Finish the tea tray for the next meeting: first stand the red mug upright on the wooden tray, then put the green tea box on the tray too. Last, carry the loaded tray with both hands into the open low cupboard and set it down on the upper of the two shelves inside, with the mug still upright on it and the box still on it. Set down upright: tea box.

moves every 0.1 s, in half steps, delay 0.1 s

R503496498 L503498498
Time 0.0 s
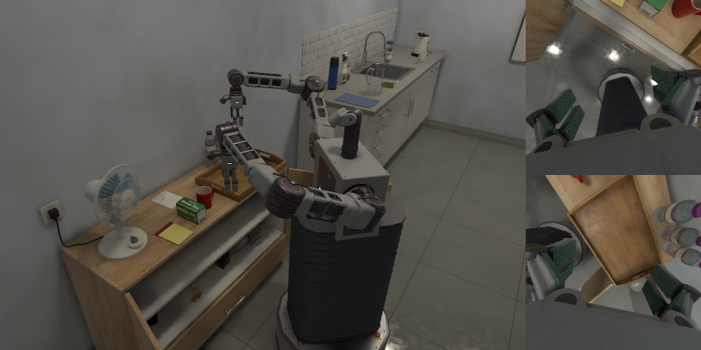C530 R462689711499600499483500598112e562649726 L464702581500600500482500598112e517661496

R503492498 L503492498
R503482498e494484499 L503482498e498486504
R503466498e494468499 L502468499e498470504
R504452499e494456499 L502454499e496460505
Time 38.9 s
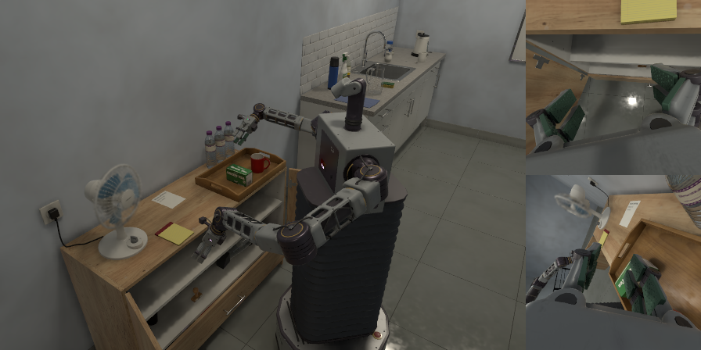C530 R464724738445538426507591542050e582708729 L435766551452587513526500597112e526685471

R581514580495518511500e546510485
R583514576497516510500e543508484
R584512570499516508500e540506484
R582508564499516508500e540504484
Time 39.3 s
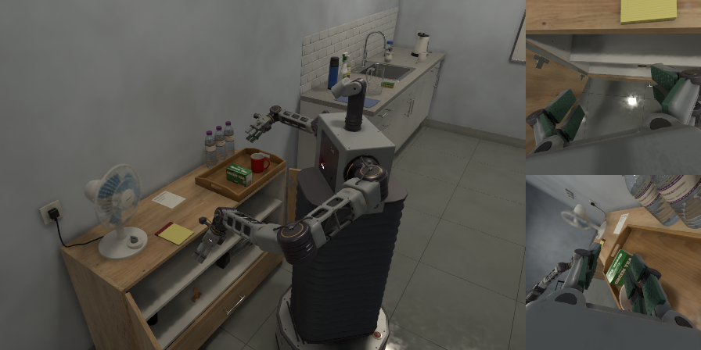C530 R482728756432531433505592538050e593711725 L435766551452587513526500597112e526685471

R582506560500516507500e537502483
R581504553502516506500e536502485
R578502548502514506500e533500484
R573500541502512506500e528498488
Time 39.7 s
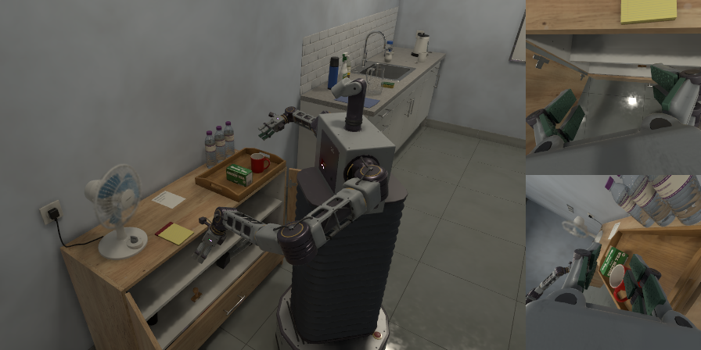C530 R500730769423528442505592538050e603712721 L435766551452587513526500597112e526685471

R567498536502512506500e525498487
R561498530502510506500e524496488
R555498525502510503500
R547496521502508503500
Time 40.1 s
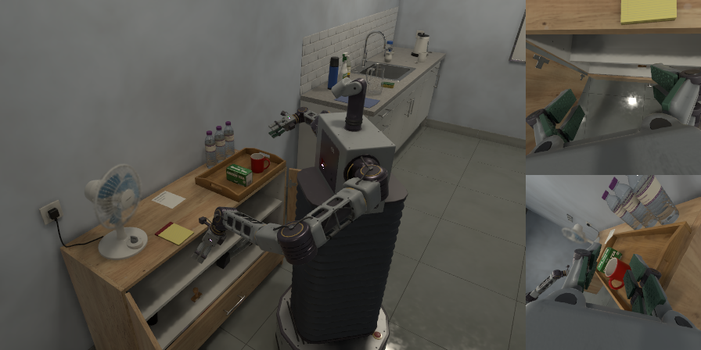C530 R515731777417525450504592539050e609711717 L435766551452587513526500597112e526685471

R539494517502506503500
R531496512501504502500
R523496508501504502500
R514496502
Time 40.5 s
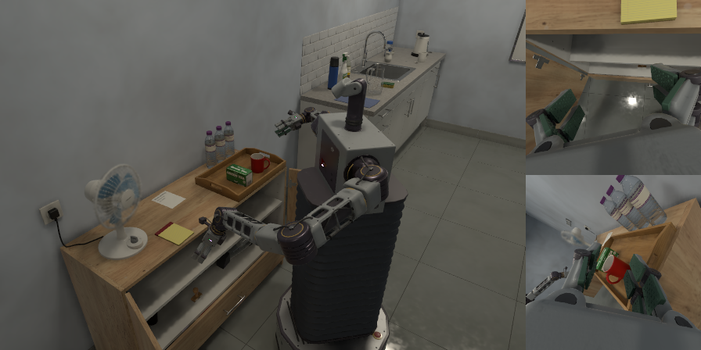C530 R523731781414525455505591540050e612711715 L435766551452587513526500597112e526686471

R507496500
hold
hold
R502500499 L507494517501502502460
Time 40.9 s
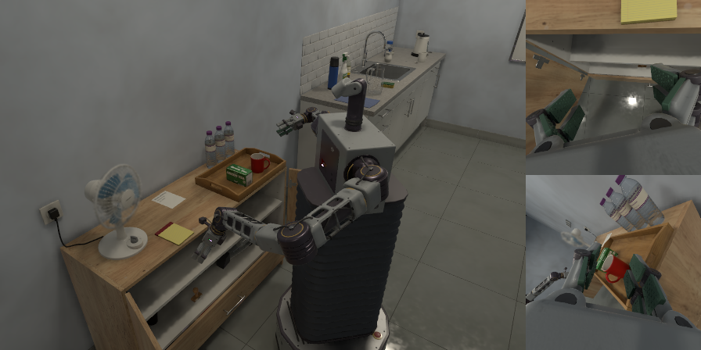C530 R525730782414524456505591541050e613712715 L435766551452587513526500597112e526686471

R502504499497500500500 L514492537500504503460
R502508499e486516498 L522488563501508504460e482500523
R502512499496502501500e484522494 L529484582502512506464e476500529
R500518500493502500500 L531482596503512508500e477506533
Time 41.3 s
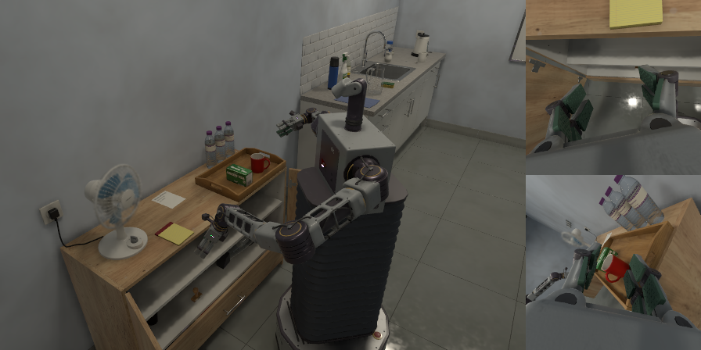C530 R525732782414524455505592540050e612713715 L437765559451586515529500596076e524686473

R502522499493502500500 L535484601503512508500e475510540
R500526497492502499500 L533484599503512508500e474508543
R502528499490502500500 L533482599503514508500
R500530500490502500500 L533482599503514508500
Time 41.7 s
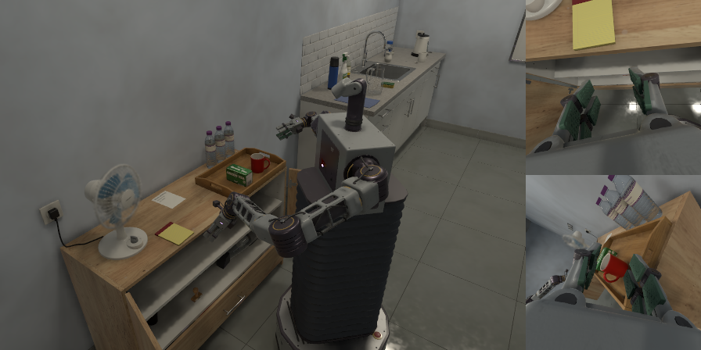C530 R524737782413521455506594534050e609716714 L444762580448583521537500593060e519687481

R500534500490502500500 L535482601503514508500
R500534500487502499500 L533482599505512507500e476510556
R500534500487502499500 L535482598505512507500e477508558
R500534500490502500500 L535484598506512508500e480510561
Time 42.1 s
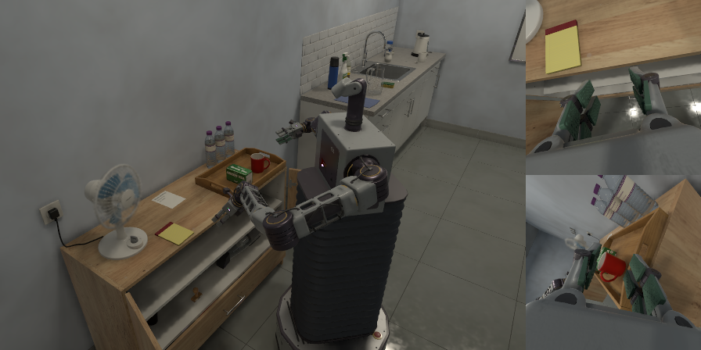C530 R524745782412517455506596526050e606718714 L451759601446579528546500589060e514690493

R500534497490502500500 L536486599506512508500e482512564
R502532499489502498500 L538486598506510508500
R502528499489502498500 L539486597506508508500
R502524499492502499500 L542488598506508508500
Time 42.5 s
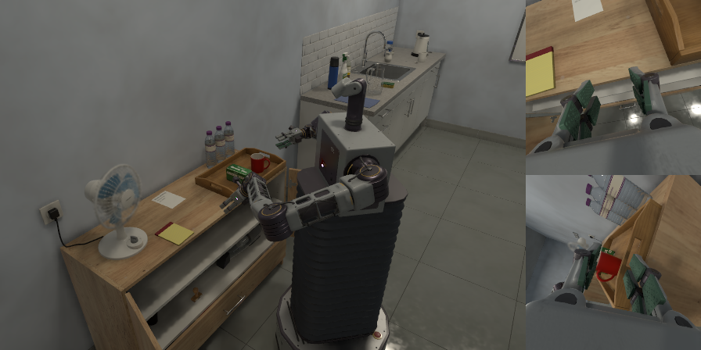C530 R524753783412514455506598517050e602720715 L458757623444575535553500585060e510692506

R502518499494502499500 L543490595506506508500e494516575
R500514497496500501500 L545492591507504510500e497514576
R502510499496500501500 L542494583507502510500
R502506499 L534494562506502508500
